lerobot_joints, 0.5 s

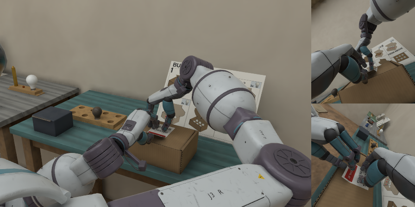R joints 118 34 -71 85 104 -74 -40, 810 -33 111, 2 0 -100, 4 100 0, 19, tips 22 39 152, 30 78 153, 6 80 153. L joints 68 13 -50 126 -42 -80 54, 737 -39 126, 83 5 -56, -56 -10 -82, 17, tips 21 -38 153, 33 -75 155, 9 -75 154. Torso joints 274. Base. Camera 23 -446 561, 81 45 -38, 49 -87 3
{"right_j1.pos": 118.0, "right_j2.pos": 33.8, "right_j3.pos": -70.7, "right_j4.pos": 84.8, "right_j5.pos": 103.9, "right_j6.pos": -74.2, "right_j7.pos": -39.5, "right_grip.pos": 16, "right_thumb_x.pos": 22.3, "right_thumb_y.pos": 39.2, "right_thumb_z.pos": 151.7, "right_index_x.pos": 30.0, "right_index_y.pos": 78.3, "right_index_z.pos": 153.3, "right_middle_x.pos": 5.9, "right_middle_y.pos": 79.9, "right_middle_z.pos": 153.4, "left_j1.pos": 68.1, "left_j2.pos": 13.5, "left_j3.pos": -50.3, "left_j4.pos": 126.3, "left_j5.pos": -41.9, "left_j6.pos": -80.5, "left_j7.pos": 53.7, "left_grip.pos": 15, "left_thumb_x.pos": 21.2, "left_thumb_y.pos": -37.5, "left_thumb_z.pos": 153.1, "left_index_x.pos": 33.3, "left_index_y.pos": -75.4, "left_index_z.pos": 154.6, "left_middle_x.pos": 9.1, "left_middle_y.pos": -75.4, "left_middle_z.pos": 154.3, "t1.pos": 274.2, "forward.pos": 0.0, "left.pos": 0.0, "turn_left.pos": 0.0}

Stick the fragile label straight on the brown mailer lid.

{"right_j1.pos": 117.5, "right_j2.pos": 33.8, "right_j3.pos": -70.9, "right_j4.pos": 84.6, "right_j5.pos": 103.7, "right_j6.pos": -73.9, "right_j7.pos": -39.9, "right_grip.pos": 23, "right_thumb_x.pos": 21.4, "right_thumb_y.pos": 34.7, "right_thumb_z.pos": 152.8, "right_index_x.pos": 30.0, "right_index_y.pos": 81.8, "right_index_z.pos": 154.2, "right_middle_x.pos": 5.8, "right_middle_y.pos": 82.3, "right_middle_z.pos": 154.3, "left_j1.pos": 68.1, "left_j2.pos": 13.3, "left_j3.pos": -50.3, "left_j4.pos": 126.7, "left_j5.pos": -41.9, "left_j6.pos": -80.9, "left_j7.pos": 53.3, "left_grip.pos": 13, "left_thumb_x.pos": 21.2, "left_thumb_y.pos": -40.1, "left_thumb_z.pos": 152.9, "left_index_x.pos": 33.3, "left_index_y.pos": -74.8, "left_index_z.pos": 154.7, "left_middle_x.pos": 9.1, "left_middle_y.pos": -74.9, "left_middle_z.pos": 154.6, "t1.pos": 273.9, "forward.pos": 0.0, "left.pos": 0.0, "turn_left.pos": 0.0}
